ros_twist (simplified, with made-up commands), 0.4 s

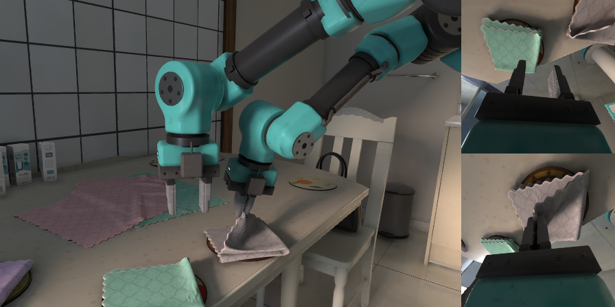R 740 127 78, 24 -3 -97, -78 -60 -17, 4. L 772 298 139, -1 0 -100, -79 -61 0, 42. Camera 496 779 340, 38 -90 -20, -92 -39 3

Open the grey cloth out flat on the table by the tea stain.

right_twist: {linear: {x: -0.079, y: 0.005, z: -0.001}, angular: {x: -0.08, y: -0.56, z: 0.00}}
right_gripper: {position: 0.001}
left_twist: {linear: {x: 0.024, y: -0.138, z: -0.074}, angular: {x: 0.00, y: 0.00, z: 0.00}}
left_gripper: {position: 0.042}
